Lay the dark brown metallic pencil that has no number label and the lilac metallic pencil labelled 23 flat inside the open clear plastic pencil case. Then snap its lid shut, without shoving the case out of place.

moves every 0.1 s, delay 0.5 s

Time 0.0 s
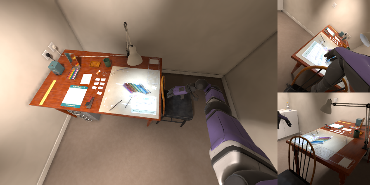C562 R576702345499600500401499513093t515490622i521603619m504605623r487605619l472601598e591617288

hold
Rm500499500
Ri498500500m500485501r500493502l500498501
Ri496500500m500461494r500464501l501481507
Ri495500500m501442477r501442485l504457503
Rm502449466r503439464l509440482
Rm502471471r504462462l509452467
Rr503484472
Rm501497493r501496490l503493484
Rt500501500i500499500m500499497r500499494
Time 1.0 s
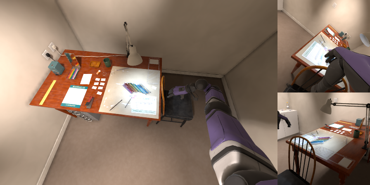C562 R576702345499600500401499513086t515490622i518603619m504578621r487583623l472590603e591617288

R497502504499501500500t500509500i499492502l501499498
R492506511499503500500t500512500i499490503
R485511518498506499500t500511500i499490503
R479515522497508498500t500509496i500490498
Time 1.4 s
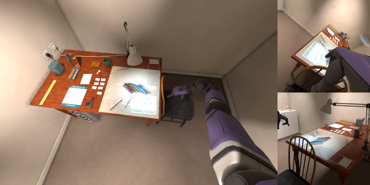C562 R576702345499600500401499513065t515490622i516603619m506537589r491532582l481534574e591617288

R471514526496511497500t500511488i501486486
R463510528497514498500t500510487i501488483
R455505524498516500500t501510489i501491487
R452498518499516502500t502512492i502491495
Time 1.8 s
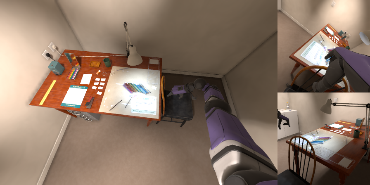C562 R574704348500600498401500516051t515500622i515595621m506537587r491532579l482532571e590616290

R449493513499516503500t502512495i502490499
R449491510499516503500t501510497i501494499
R448491510500517502500t500504498i500495499
R449492510501518501500t500502500
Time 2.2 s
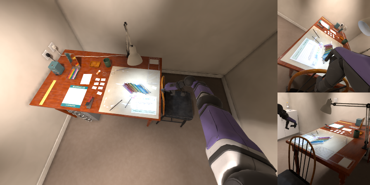C562 R561709358502600492406504532030t515513610i516579608m506537587r491532579l482532571e582615295

R451493509501517501500t500501500
R456492508501515502500t500498500
R463492507501513502500t500503498i501494498m500499498r500499497l501500498
R471493504500510501500t500501500i500499500m500500501r500500499l501500500
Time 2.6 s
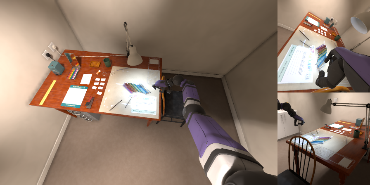C562 R539706363497599490416502554012t517526604i518570605m506537587r491532579l482532571e569627288

R482496502500507501500t501505499i501496499m500499499r500499498l501500499
R492498501t500500501i499503501m500500501r501500500l500500501
Rr501500500
Rm500501501r500500501
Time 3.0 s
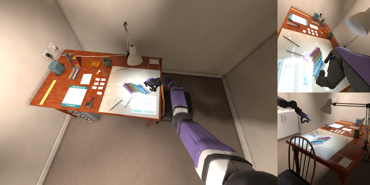C562 R519702367493599492431501572011t517526604i518568605m506536587r491532579l482532571e557635279

Ri500501500r499500500
B500498500
B500491500
B500482500
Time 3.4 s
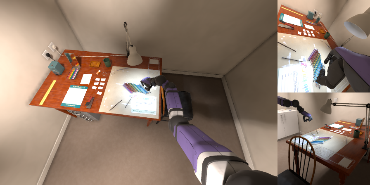C562 R513701367491599493437500578006t518529604i518566605m506536586r492531578l482532570e552637276

B501473500
B501465500
B501458500
B501450500
B501444501
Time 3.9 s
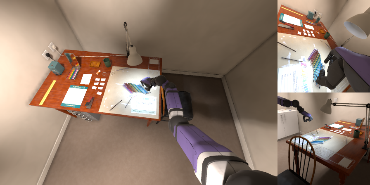C562 R513701367491599493437500578009t517528604i518568605m506536587r491531578l481532570e552637276

B501439501
B502435500
B502431500
B501429500
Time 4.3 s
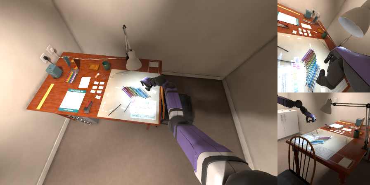C562 R513701367491599493437500578009t517528604i518568605m506536587r491531578l481532571e552637276

B501428501
B502428501
B502429500
B501431500
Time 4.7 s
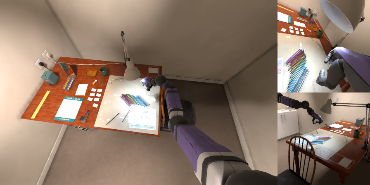C562 R513701367491599493437500578009t517528604i518568605m506536587r491531578l481532571e552637276

B501435500
B501440500
B501445500
B501451501
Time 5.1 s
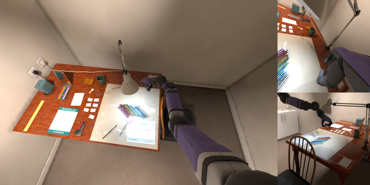C562 R513701367491599493437500578009t517528604i518568605m506536587r491531578l481532571e552637276

B501458501
B501466500
B501474500
B500482500
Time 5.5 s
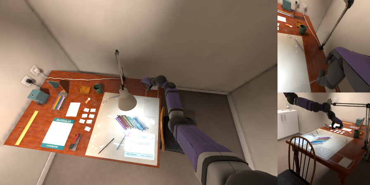C562 R513701367491599493437500578009t517528604i518568605m506536587r491531578l481532571e552637276

B500491500
hold
hold
hold
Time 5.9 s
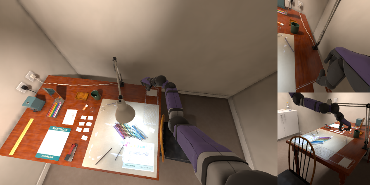C562 R513701367491599493437500578009t517528604i518568605m506536587r491531578l481532571e552637276

hold
hold
R500502500
R500506500e500506500
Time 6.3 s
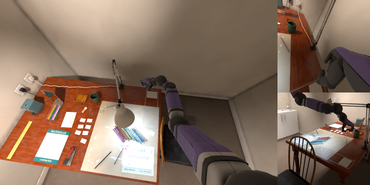C562 R513701367491599493437500578009t517528604i518568605m506536587r491531578l481532571e552637276

R500512500e500513500
R500518500e500519500
R500522500e500521500
R500526500e500522500
R500526500e500522500
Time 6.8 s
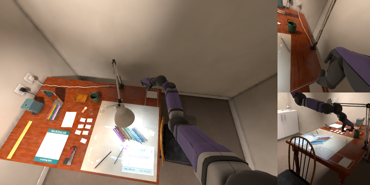C562 R513701367491599493437500578009t517528604i518568605m506536587r491531578l481532571e552637276

R500524500e500522500
R500522500e500522500
R500522500e500522500
R500522500e500522500
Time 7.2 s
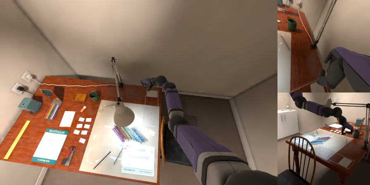C562 R513702367491599493437500578009t517528604i518568605m506536587r491531578l481532571e552637276

R500522500e500522500
R500520500e500522500
R500520500e500522500
R500522500e500522500
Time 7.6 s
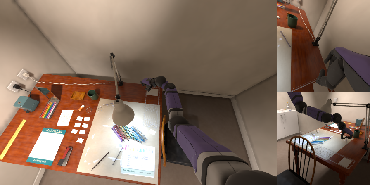C562 R513703367491599493437500578009t517528604i518568605m506536587r491531578l481532571e552637276

R500522500e500522500
R500522500e500522500
R500521500e500522500
R500521500e500522500
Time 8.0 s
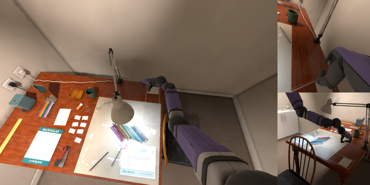C562 R513703367491599493437500578009t517528604i518568605m506536587r491531578l481532571e552637276

R500522500e500522500
R500520500e500522500
R500516500e500522500
R500510500e500516500
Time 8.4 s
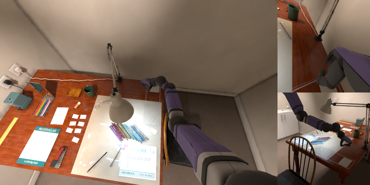C562 R513703367491599493437500578009t517528604i518568605m506536587r491531578l481532571e552637276

hold
hold
hold
hold
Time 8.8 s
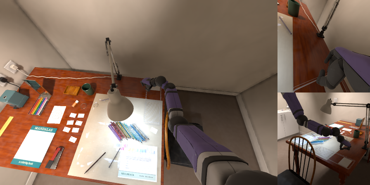C562 R513702367491599493437500578009t517528604i518568605m506536587r491531578l481532571e552637276

hold
R491501498500501500500
R481502495500503501500
R469502492500504502500
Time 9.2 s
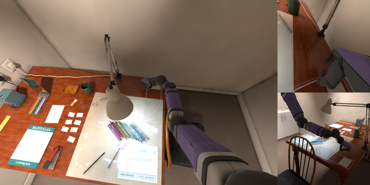C562 R513701367491599493437500578009t517528604i518568605m506536587r491531578l481532571e552637276

R462502491500505502500
R454502488499506502500
R450502486499507502500
R448503484500508503500
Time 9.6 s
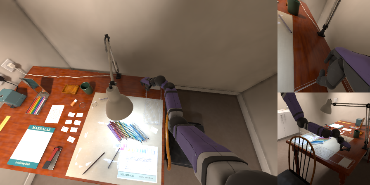C562 R511701367491599493438500578009t517528604i518568605m506536587r491531578l481532571e551637275

R448504483500508503500
R449504481500508503500
R449503481501508503500
R448502482500508502500
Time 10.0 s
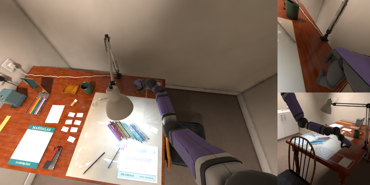C562 R494702362488599493444499583009t517528604i518568605m506536587r491531578l481532571e545640270

R447500484499508501500
R447495488499507501500
R449494488499507501500
R456497491499506500500
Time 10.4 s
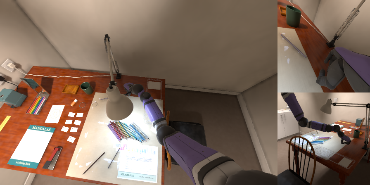C562 R472703355483598494454498589009t517528604i518568605m506536587r491531578l481532571e537642264

R463501493498505500500
R477508496
R488511497499502500500
R497510498
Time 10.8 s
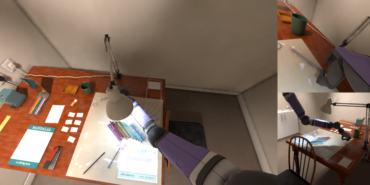C562 R450703348480598495465498593009t517528604i518568605m506536587r491531578l481532571e526640262

hold
hold
hold
hold
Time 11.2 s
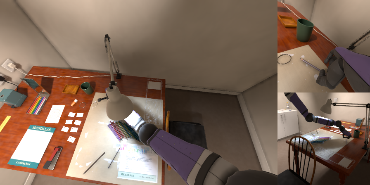C562 R437704345480598494470500596009t517528604i518568605m506536587r491531578l481532571e514634265

R500502501
R500504501
R500505501
R501505501501501500500
R501505501
R500505501
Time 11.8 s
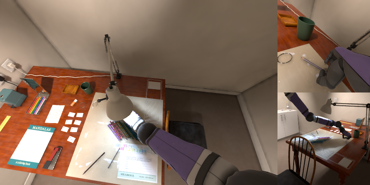C562 R436706345480598494471500596009t517528604i518568605m506536587r491531578l481532571e512633265

R500506501
R500505501
R500505500
R500505500
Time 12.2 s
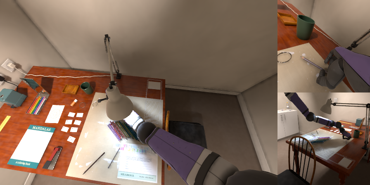C562 R436708345480598494472500596009t517528604i518568605m506536587r491531578l481532571e512632266

R500505500
R500505500
R500505500
R500505500
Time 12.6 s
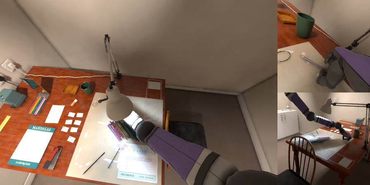C562 R436710346480598495472499596009t517528604i518568605m506536587r491531578l481532571e511631267

R500505500
R500505500
R500500499
hold
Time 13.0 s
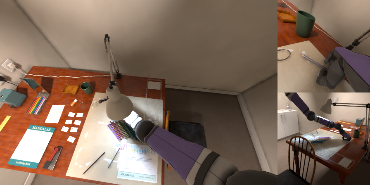C562 R436712346480598495472499596009t517528604i518568605m506536587r491531578l481532571e510630268

hold
hold
hold
hold
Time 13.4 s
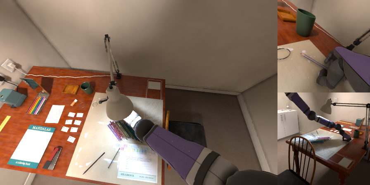C562 R436713346480598495472499596008t517528603i518567604m506536587r491531578l481532571e509629269

Rt500505500i500496500
hold
Ri500496500
Ri501495499
R500501500t500501500i501495499
R500502500t500501500i501495499
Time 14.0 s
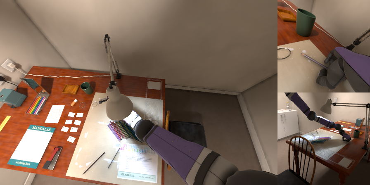C562 R436713346480598495472499596008t517528604i518567605m506536587r491531578l481532571e509630268

Rt500502500i500495499
Rt500503500i500496499
Rt500504501i501496499
Rt500504501i501496499
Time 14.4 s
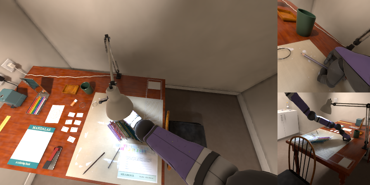C562 R436713346480598495472499596001t517533604i518562604m506536587r491531578l481532571e509630268

hold
R501501500t500499500i500499500
Rt500502498i500498498m500499497r500499497l501500498
Ri500497498m500498496r501499496l502499496
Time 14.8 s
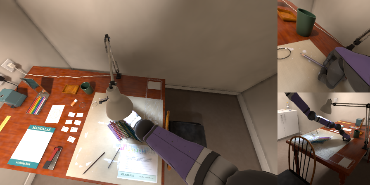C562 R436714346480598495472499596000t518536603i519556603m506536587r491531578l481532571e509630268

Rt500504498i500496498m500498496r501499496
Ri501496498m500498496r500499496l502500496
Rm500498496r500499496l502500496
Rm500499496r500499496l501500496
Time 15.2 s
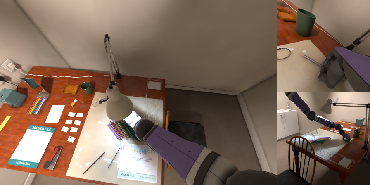C562 R436713346480598495472499596000t518537604i520554603m506536587r491531578l481532570e509630268

Rm500499496r500499496l501499496
R500497500m500499496r500499496
R502489501499499500500m500499496r500499496l500500498
R505481504498496500500t500502499i500497499m500500497r500500497
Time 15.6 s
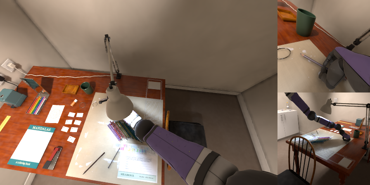C562 R436713346480598495472499596000t518538603i520554603m506534582r492530574l483531565e509630268

R513477508497492500500i500498499m500500499l500501501
R522478512496488499500m500501501r500501500l500501503
R531483514496485497500m500501502
R536486515495483496500m500501502r500501501
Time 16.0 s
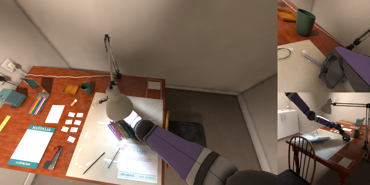C562 R436713346480598494472500596000t518538604i520554603m506533577r492529569l483530561e510630268

R540489515494483495500t500502498i500497498
R544491516494483494500t500504498i501496498r499500499
R547493515494483493500i501496497m500499499r499500497l501500500
R550495514494483493500i501495497m500499498r500500496l501500499
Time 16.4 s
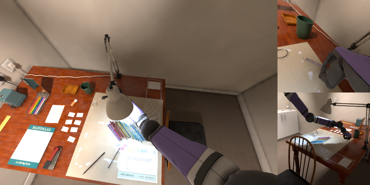C562 R443704349483598488459504591000t518538604i520554603m507533575r492529569l483531561e517633269

R551497512494483493500m500499497l501500498
R550498510495484493500t501505497m500500497r500500496
R546499508495486494500i501496498
R540499505496488495500t501504497i501497498
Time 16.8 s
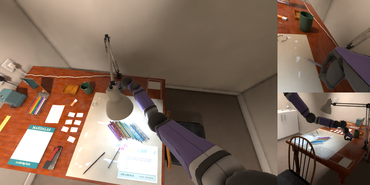C562 R461699355495597478439515578000t518538604i520554603m507534577r492530570l483531562e525631278

R532498504497490496500t500505497
R522499502497493497500t500504497
R511499502t500503498i500498499m500500501r499500500l501500502
Rm500500503r499500501l501500503
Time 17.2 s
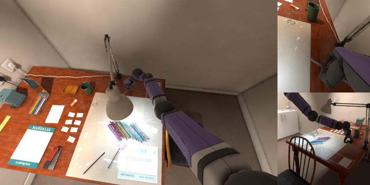C562 R482698360511595472425526560000t518538604i520553603m507533574r492530567l483531559e533624291

Rm500500504r500500502
Rl501500503
hold
hold
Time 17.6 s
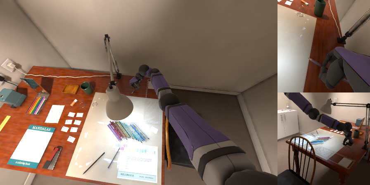C562 R495697362519593469419533549000t518538604i520553603m507533573r492530566l483531559e538618298

B500507500
B499520500
Rm500501501r499500500l500500502 B499536500
B499548500
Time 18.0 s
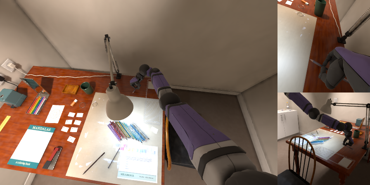C562 R495697362519593469419533549000t518538604i520553603m507533577r492530569l483531562e538617299

B499556500
B499557501
B499552501
B499541500
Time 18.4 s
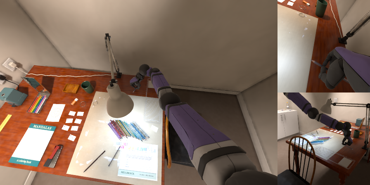C562 R495697362519593469419533549000t518538604i520554603m507533577r492530569l483531562e538617300

B500526500
B500510500
hold
hold
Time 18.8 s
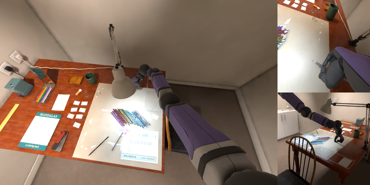C562 R495697361519593469419533549000t518538604i520554603m507534578r492530570l482531563e538617302

hold
R500500499500499500500
hold
hold
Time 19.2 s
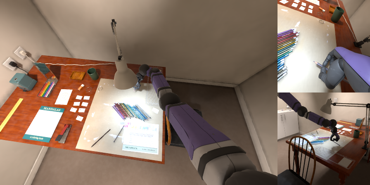C562 R495697361519593469419533549000t518538604i520554603m507534578r492530570l482531563e538617298

R502500500
R509501499500497500500
R519501497499495500500
R530502495499492500500
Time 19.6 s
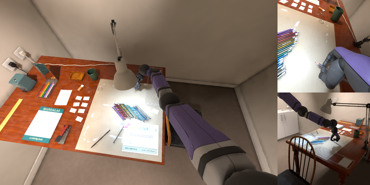C562 R495697362519593469419533548000t518538604i520554603m507534578r492530570l482531563e538617299

R538502494498490500500
R546503492498488500500
R550503492498486500500
R552503488498486500500
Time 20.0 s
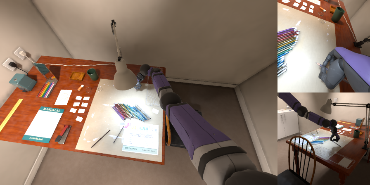C562 R497698361520593470418533546000t518538604i520554603m507534578r492530570l482531563e539617299

R549502487498487500500
R542506488499489500500
R532511491499491500500
R519514493499495499500
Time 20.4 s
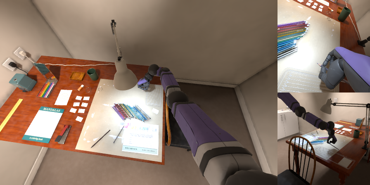C562 R514698359525593471411533532000t518538604i520554603m507534578r492530570l482531563e547616300

R509514497
R502510499500499499500
hold
hold
